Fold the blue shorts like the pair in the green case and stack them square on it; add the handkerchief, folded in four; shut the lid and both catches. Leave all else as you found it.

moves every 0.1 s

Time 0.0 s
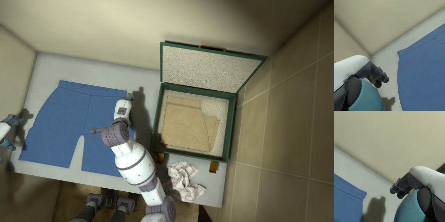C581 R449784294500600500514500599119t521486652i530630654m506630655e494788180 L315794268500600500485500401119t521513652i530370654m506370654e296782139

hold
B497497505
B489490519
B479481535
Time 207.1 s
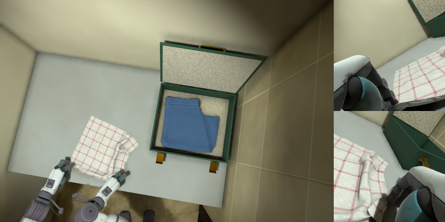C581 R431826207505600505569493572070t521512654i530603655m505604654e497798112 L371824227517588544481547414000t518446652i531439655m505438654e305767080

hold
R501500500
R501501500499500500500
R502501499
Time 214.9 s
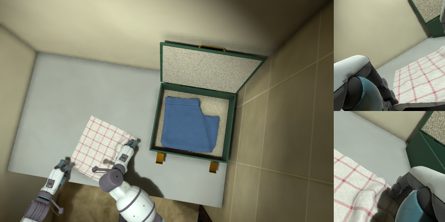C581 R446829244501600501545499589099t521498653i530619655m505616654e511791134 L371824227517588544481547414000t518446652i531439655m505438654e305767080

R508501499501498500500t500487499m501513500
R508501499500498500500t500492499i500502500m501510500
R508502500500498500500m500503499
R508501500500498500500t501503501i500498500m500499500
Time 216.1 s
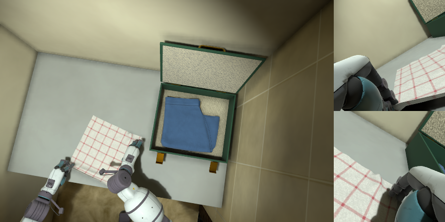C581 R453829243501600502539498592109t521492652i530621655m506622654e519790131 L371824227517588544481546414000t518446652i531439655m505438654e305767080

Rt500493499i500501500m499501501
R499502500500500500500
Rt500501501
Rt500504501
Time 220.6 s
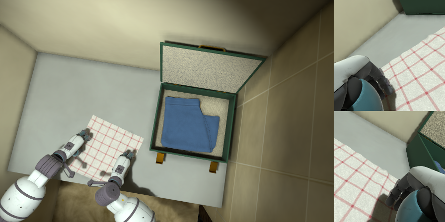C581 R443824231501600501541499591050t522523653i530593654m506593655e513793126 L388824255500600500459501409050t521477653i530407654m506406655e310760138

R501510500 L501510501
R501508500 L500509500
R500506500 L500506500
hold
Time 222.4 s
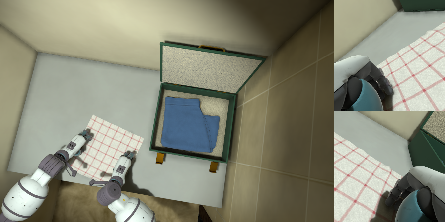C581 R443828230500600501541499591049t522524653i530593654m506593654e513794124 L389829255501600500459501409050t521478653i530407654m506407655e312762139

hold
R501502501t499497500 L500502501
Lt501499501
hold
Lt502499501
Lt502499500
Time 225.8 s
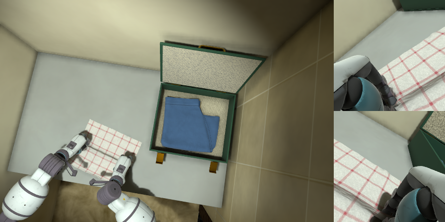C581 R443828231500600500541500591000t521544654i530564655m506564655e513794124 L389828256500600500459500409000t521455654i530434655m506436655e312762139

Rt500506500m500497500 Lt500494500i500506499
R500504500t501509497i500492497m500497498 Lt501486496i499509497m500505498
Rt502521493i499485495m501492496 Lt503473490i499517493m501510495
R500504500t504532487i498478491m501488494 Lt505463484i498523489m501514493
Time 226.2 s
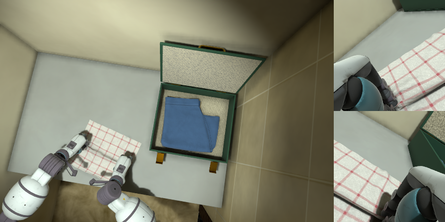C581 R443828231500600500541500591000t521544654i530563655m506562655e513794124 L389828256500600500459500409000t521455655i530438655m505437655e312762139

Rt504536485i498477489m501488493 L499504499
R500503500
Rm502492496 Lm503508495
hold
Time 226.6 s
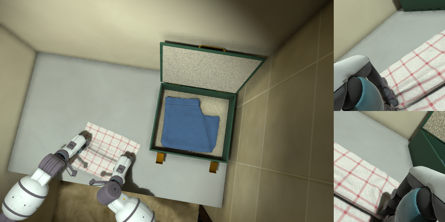C581 R443828230500600500541500591000t521546654i531563655m505558653e512794124 L389828256500600500459500409000t521454654i531437655m504444653e312762139

hold
Rm501492495
R500504501
L500504500
hold
hold
L500505500
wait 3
L500504500
hold
R501503500
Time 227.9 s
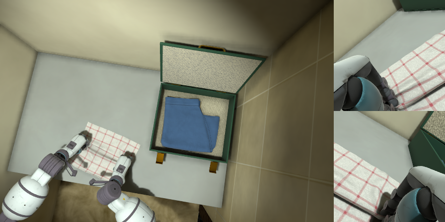C581 R443828231500600500541500591000t521546654i531563655m506558653e512794124 L389828256500600500459500409000t522454654i531437655m506443652e312762139

hold
hold
R500504501
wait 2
R500497500 L500497500
R500489500 L500489500
R500478501 L500478501
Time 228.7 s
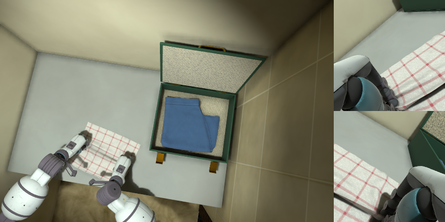C581 R443826231500600500541500591000t521546654i531563655m506559653e512794125 L389827256500600500459500409000t522454654i531437655m506444652e311761139

R500470501 L500470500m501506497
R500468499e498497511 L500468499
R500469499e498497512 L501469499
R500469501500500499500e498497513 L501469501500500499500
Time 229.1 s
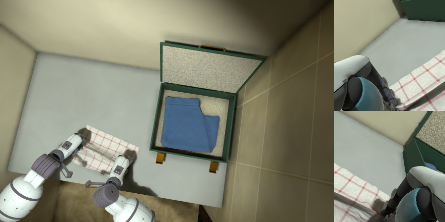C581 R443813231500600500541500591000t521546654i531563655m506559653e512793128 L389813256500600500459500409000t522454654i531437655m506444652e308758141

R500468502501500499500e497496514 L500468503501500499500
R500469503501500499500e497496514 L500469503501500499500
R501469504501500499500e496495515 L501470504502500499500
R502469507502500499500e496494516 L503470507502500499500
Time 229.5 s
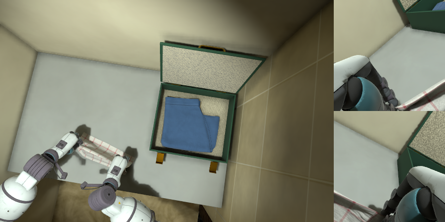C581 R443799232501600503541497591000t521546654i531563655m506559653e510791134 L389799257501600503459503409000t522454654i531437655m506444652e306754142

R503471510502500498500e497494518 L504470510502500498500
R505476516503500498500e498493519 L505475516502500498500
R506480522503500498500e500492519 L505480522503500498500
R507483526503500499500e501491520 L507484526504500499500
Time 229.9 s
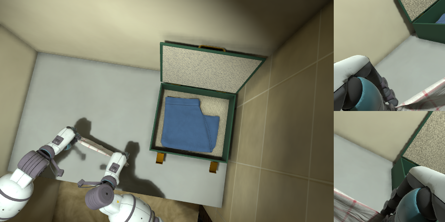C581 R445788239504600507541492591000t521546654i531563655m506558653e510788142 L391788264504600507459507409000t522454654i531437655m506444652e307751148

R508488528503500499500 L508488528503500499500
R509493529503500499500 L509493528502500499500
R509492531503500499500 L509492530503500498500
R509496530503500499500 L508496530503500499500
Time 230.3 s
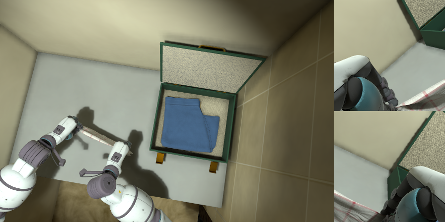C581 R449783252505599511541488590000t521546654i531563655m506558653e510784150 L395783276506599510459512410000t522454654i531437655m506444652e314751156

R508500530503500499500 L508500531503500499500
R509501530503500499500e504492514 L509501531503500499500
R509501531503500499500e505491514 L509501531503499499500
R509503531503500499500e503491513 L509503530503499499500
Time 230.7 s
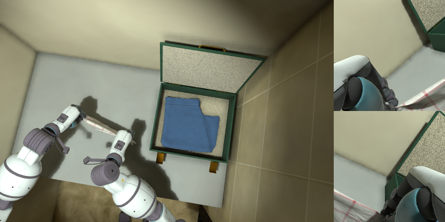C581 R452783265507599514541484590000t521546654i531563655m506558653e511781156 L398783290507599514459515410000t522454654i531437655m506444652e322751164

R509503530 L509503530503500499500
R509504530502500499500 L508505530503500499500
R508505529503500499500 L508505529503500499500
R506505524 L506505524
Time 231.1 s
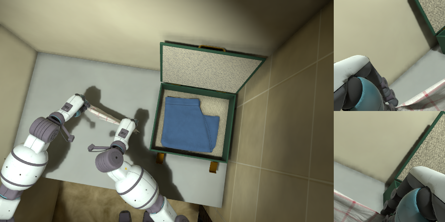C581 R456784278509598517541481589000t521546654i531563655m506558653e510777162 L402785303509598517459519411000t522454654i531437655m506444652e330750172

R505504517 L504504517
R502502508 L503502508
L501501502
R500501499
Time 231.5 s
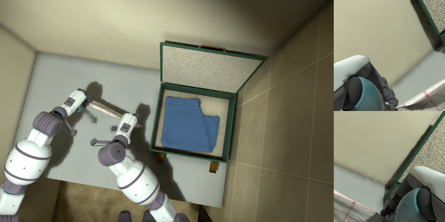C581 R457786283509598518541480589000t521546654i531563655m506558653e510776163 L403786308509598518459520411000t522454654i531437655m506444652e334750175

R500500500501500500500 L499500500501500500500
hold
hold
hold
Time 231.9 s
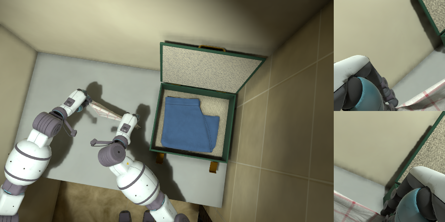C581 R457786283509598519541479589000t521546654i531563655m506558653e510777163 L403786308509598518459520411000t522454654i531437655m506444652e334750175

hold
hold
hold
hold
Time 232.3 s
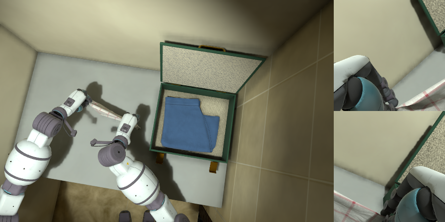C581 R457786283509598519541479589000t521546654i531563655m506558653e510777163 L403786308509598519459520411000t522454654i531437655m506444652e334750175

hold
hold
hold
hold
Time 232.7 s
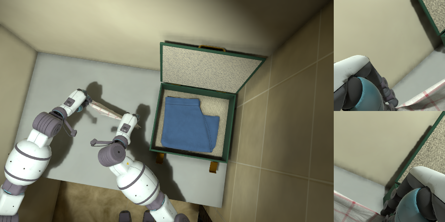C581 R457786283509598519541479589000t521546654i531563655m506558653e510777163 L403786308509598518459520411000t522454654i531437655m506444652e334750175

hold
hold
hold
hold
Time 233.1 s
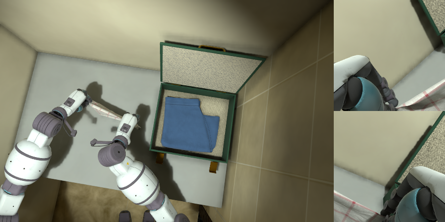C581 R457786283509598519541479589000t521546654i531563655m506558653e510777163 L403786308509598518459520411000t522454654i531437655m506444652e334750175

hold
hold
hold
hold
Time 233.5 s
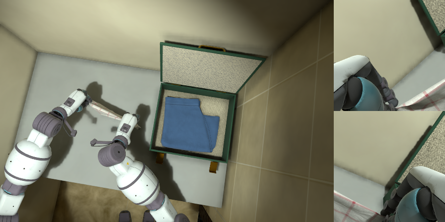C581 R457786283509598519541479589000t521546654i531563655m506558653e510777163 L403786308509598518459520411000t522454654i531437655m506444652e334750175

R500505499 L500505499
R500511499501499499500 L500511499501500499500
R499518497e505504493 L499518497502499499500
R498520495502500499500 L498521495502499499500
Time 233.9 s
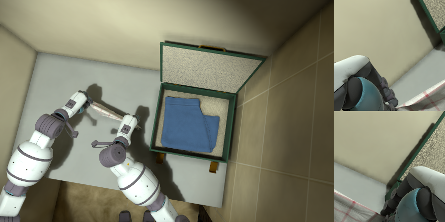C581 R457790282509598519540478589000t521546654i531563655m506558653e511778161 L403790307509598520460522411000t522454654i531437655m506444652e334752173

R496521492503500499500 L496521492503500499500
R494520488503500499500 L494520488503500499500
R492515483503500499500 L492515483503500499500
R491509480504500499500 L490509480503500498500e482508478
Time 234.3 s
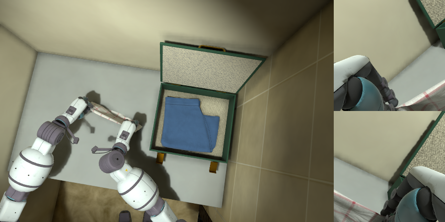C581 R454798277511596524539474588000t521546654i531563655m506558653e511781155 L400798302511596524460527412000t522454654i531437655m506444652e331757166

R491507478503500498500 L489507478503500498500e481507477
R490508478503500498500 L490508478503500499500e483507476
R490509479503500499500 L491509479503500499500e485508477
R491511479502500499500 L490510480503500499500
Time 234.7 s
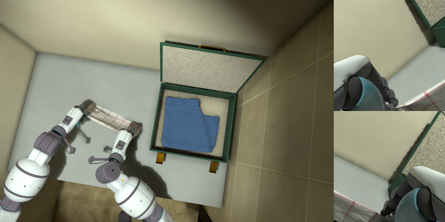C581 R450802267513595529539469587000t521546654i531563655m506558653e512785148 L396802292513595529461532413000t522454654i531437655m506444652e324760156

R491513480502500498500 L491514480502500498500
R491513482503500498500e502505487 L491513482502500498500
R491514482 L492514482503500499500
R492516482502500499500 L491516482503500499500
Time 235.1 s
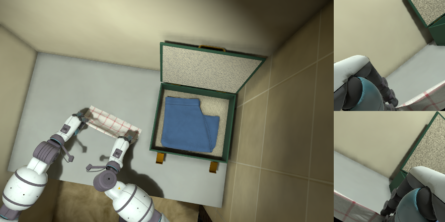C581 R447807260514594532538465586000t521546654i531563655m506558653e512788142 L393807285515593533462536415000t522454654i531437655m506443652e319763146

R492516482502500499500 L492517482502500499500
R492516482502500499500 L492516482502500499500
R492515483502500499500 L492515482502500499500
R492516482502500499500 L491516482502500499500
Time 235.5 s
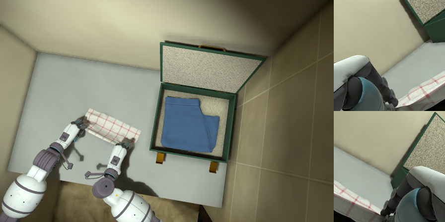C581 R443814252516592535538462584000t521546654i531563655m506558653e512791135 L389814277516592535462539416000t522454654i531437655m506443652e316766137

R492516482502500499500 L492516483
R493516483e501504489 L492516483501500499500
R493517483501500499500 L492516483502500499500
R493516484502500499500 L492517484
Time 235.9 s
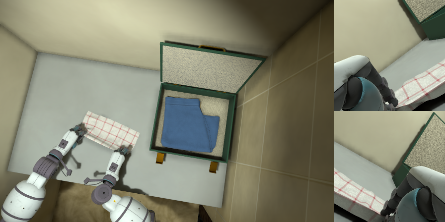C581 R440821245517591537537459583000t521546654i531563655m506558653e512793129 L386821270517591538463541417000t522454654i531437655m506443652e313768129

R493513487 L494513487502500500500
R495509491501500499500 L496509491
R498505495 L498505495
L499503499
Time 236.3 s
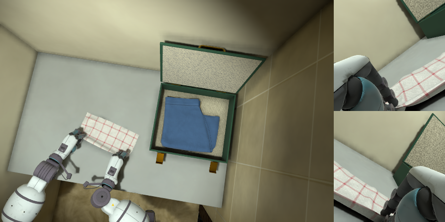C581 R439824241518591539537458583000t521546654i531563655m506558653e511794126 L385824266517590539463543417000t522454654i531437655m506443652e313769124

hold
hold
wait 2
Rt503529488i497481492m501495497 Lt503469487i497519492m500503498
Rt501510495i498503500m500510501 L500500499t501489495i498498499m499488501
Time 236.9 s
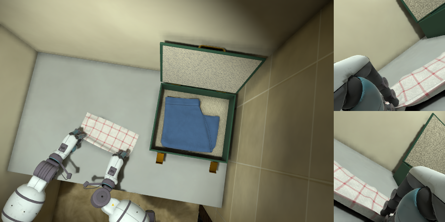C581 R439824241518591538537458583000t522546654i532563655m506559653e511794126 L385824266517591539463542417000t520451653i534437655m506444652e313769124

R500500499t500487499i499519501m500524502 L499499499t500513499i498481501m499470504
R499499498t500479500i499525501m500528502 L499499498t503520501i498476500m499469503
R499499498t500477501i499524498m500520500 Lt501527502i498480500m500480501
R499499498500500501500t500488500m500511499 L499500498t500515500i498488499m501492499
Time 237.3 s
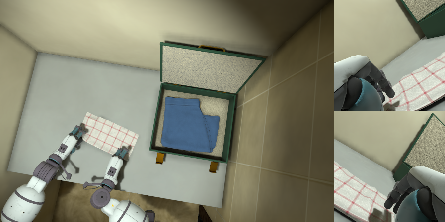C581 R438824241518591538537458583041t521527653i530588655m506588654e511794126 L384824266517591539463542417039t522472653i530413655m505411655e312769124

R499500498i500505499m500505500 Lt499507500i499495499
R499499498i500501500 L499499498
Lm500499500
R499499499 L499499498
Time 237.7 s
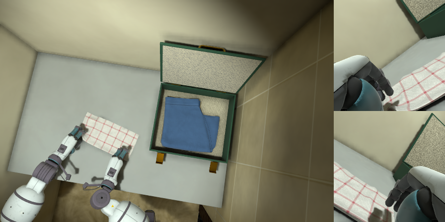C581 R438823240517591538537458583046t521525653i530591655m506591654e511794125 L384824265517591539463542417045t521475653i530410654m506409655e312769123

R499500498
L500500499
hold
hold
hold
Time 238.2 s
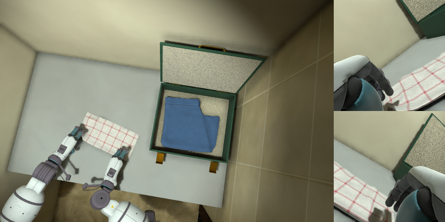C581 R438823240517591538537458583046t521524653i530591655m506591654e510794125 L384824265517591539463542417046t521475653i530410654m506409655e311769123

R499494498500499500500 L499495499
R499487496499498501500 L499489498
R499479496498497501500e508497504 L498480496
R500476497498495501500 L497475495499500499500
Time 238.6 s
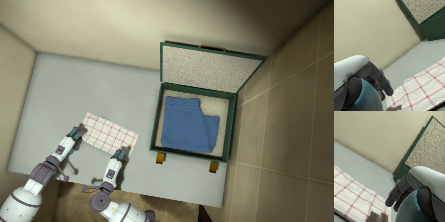C581 R437817238515592538535460585046t521524653i530591655m506591654e512794125 L383818264517591539463542417046t521475653i530410654m506409655e310768122

R501477500497493501500 L496475496499499499500
R503483501495490501500 L496480496500497500500
R505484504494489501500 L494481496500495500500
R508484505494489501500 L492478497500495500500
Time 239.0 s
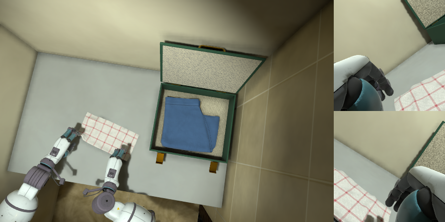C581 R438809239509594533522466591046t521524653i530591655m506591654e519791128 L381808262516591539468542415046t521475653i530410654m506409655e308767119

R509483506495488502500 L490477496500495500500
R510485506495488502500e527488513 L488477496500495500500
R508487505496491501500e522489513 L489480497500496500500
R506490504497494501500 L492486498500497501500
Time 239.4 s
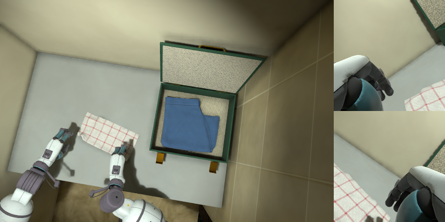C581 R442804241503596527509473596046t521524653i530591655m506591654e529787133 L376799260513591540473542414046t521475653i530410654m506409655e307767115

R503495503498496501500 L496492499
hold
hold
hold
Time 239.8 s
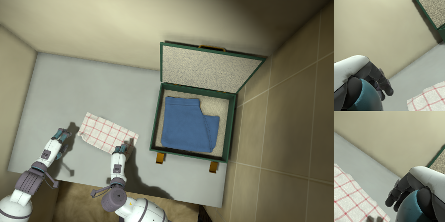C581 R442803241502597526506474596046t521524653i530591655m506591654e531786134 L375798260512591540474542413046t521475653i530410654m506409655e307767115

R496501504499497500500t500498500i500502500m500502500
R492503509498493499500t500497500i500503500m500503500
R488505516496489499500i500503500
R485507520495485499500
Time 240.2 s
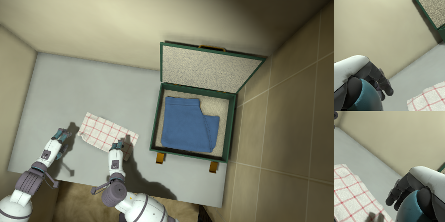C581 R438805246500598522494478597052t521522653i530594655m506594654e531784139 L376798260512591540474542413046t521475653i530410654m506409655e307767115

R483507521495484500500
R484507520495484500500
R484508519495483500500
R485508518495483500500
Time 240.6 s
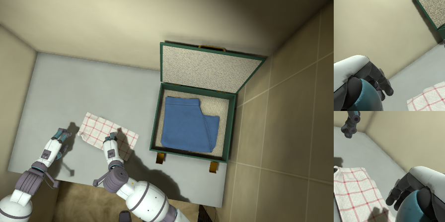C581 R431808254497599515470485594052t521522653i530594655m506594655e532778150 L376798260512591540474542413046t521475653i530410654m506409655e307767115

R486508516495483500500e503482527
R486508515496483500500e503482526
R488507513497483500500
R490508511497483499500
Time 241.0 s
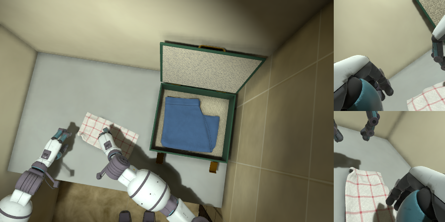C581 R426811259496600509451491586052t521522653i530594655m506594655e532771161 L376798260512591540474542413046t521475653i530410654m506409655e307767115

R491507510498483499500
R491507510498483499500
R491508509498483499500
R491508509498483499500
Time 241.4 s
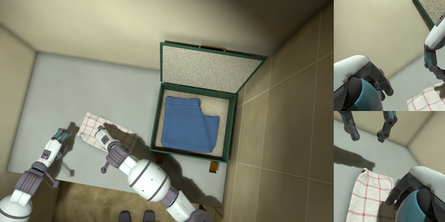C581 R421815263497600505428495569052t521522653i530594655m506594655e531765170 L376798260512591540473542413046t521475653i530410654m506409655e307767115

R491509509498483499500
R492508508498483498500
R492508507498483498500
R492508507498484499500
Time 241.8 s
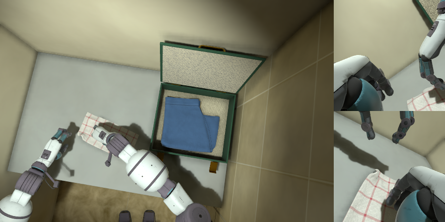C581 R418819266500600502413499549052t521522653i530594655m506594655e527759178 L376798260512591540474542413046t521475653i530410654m506409655e307767115

R494507505498487499500
R496505504498490499500
R498502502
R499501500500498500500
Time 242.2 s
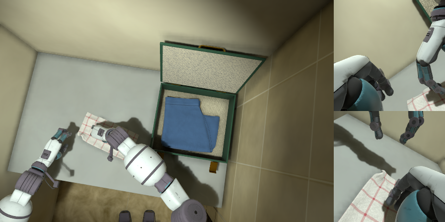C581 R417820268501600500408501538052t521522653i530594655m506594655e522756182 L376798260512591540474542413046t521475653i530410654m506409655e307767115

L500500500
hold
hold
Re494509494
Re487520486
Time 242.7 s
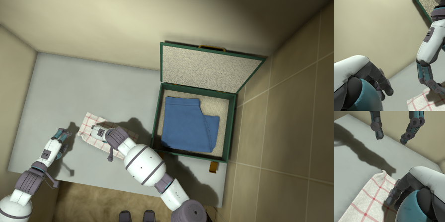C581 R417820268501600500407500538052t521522653i530594655m506594655e522757181 L376798260512591540473542413046t521475653i530410654m506409655e307767115

Re481525482
Re479524482
Re477522482
Re475522482
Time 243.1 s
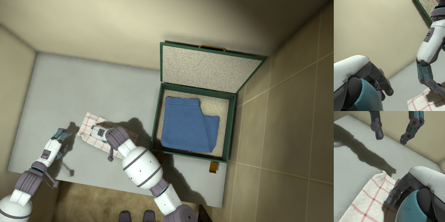C581 R416820268500600500407500538052t521522653i530594655m506594654e513768174 L375798260513591540473542413046t521475653i530410654m506409655e307767115

Re473520483
R500501500e472518483
Re470516484
Re469515484
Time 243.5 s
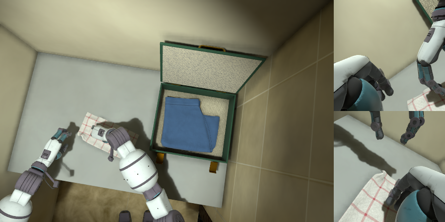C581 R417820268500600500407500538052t521522653i530594655m506594654e501776166 L376798260513591540473542413046t521475653i530410654m506409655e307767115

R500501499e477510489
hold
hold
hold
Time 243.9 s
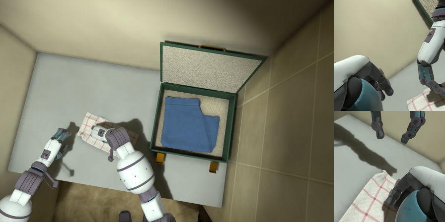C581 R417820267500600500407500538052t521522653i530594655m506594654e496778163 L375798260513591540474542413046t521475653i530410654m506409655e307767115

hold
R499501500e503499502
R499504499e507498503
R499507499e508498503
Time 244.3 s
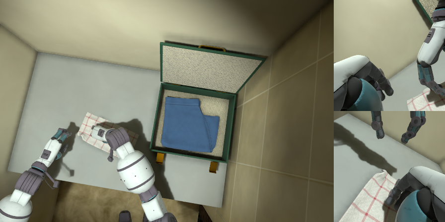C581 R416821267501600500407501538052t521522653i530594655m506594654e497778164 L375798260513591540474542413046t521475653i530410654m506409655e307767115

R499509498e507498502
R499510498e507498502
R499510498e508498502
R498509498e507498503
